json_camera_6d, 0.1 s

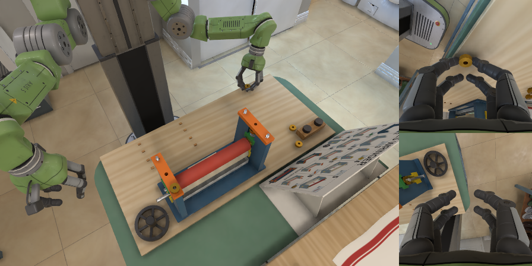R -309 136 564, 3 55 84, -94 30 -16, 33, tips 18 -25 147, 18 24 146, -18 24 147, -18 -24 146. L 205 -199 1043, -12 77 62, 90 35 -26, 20, tips 18 18 146, 18 -18 146, -18 -11 143, -18 9 143. Base. Camera 800, -3 -55 -83
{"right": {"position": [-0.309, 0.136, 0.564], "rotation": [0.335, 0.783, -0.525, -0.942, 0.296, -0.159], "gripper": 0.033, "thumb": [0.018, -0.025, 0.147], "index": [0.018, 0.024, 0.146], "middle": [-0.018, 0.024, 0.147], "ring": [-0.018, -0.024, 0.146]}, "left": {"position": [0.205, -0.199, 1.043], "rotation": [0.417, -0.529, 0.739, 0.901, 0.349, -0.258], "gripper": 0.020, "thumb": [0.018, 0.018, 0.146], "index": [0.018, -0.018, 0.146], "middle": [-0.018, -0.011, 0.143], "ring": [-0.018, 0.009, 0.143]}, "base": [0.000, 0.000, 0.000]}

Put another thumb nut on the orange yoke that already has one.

{"right": {"position": [-0.309, 0.136, 0.563], "rotation": [0.335, 0.783, -0.525, -0.942, 0.296, -0.159], "gripper": 0.032, "thumb": [0.018, -0.024, 0.147], "index": [0.018, 0.024, 0.147], "middle": [-0.018, 0.025, 0.147], "ring": [-0.018, -0.024, 0.147]}, "left": {"position": [0.203, -0.202, 1.031], "rotation": [0.418, -0.537, 0.733, 0.901, 0.350, -0.257], "gripper": 0.005, "thumb": [0.018, 0.010, 0.143], "index": [0.018, -0.008, 0.143], "middle": [-0.018, -0.007, 0.142], "ring": [-0.018, 0.005, 0.142]}, "base": [0.000, 0.000, 0.000]}
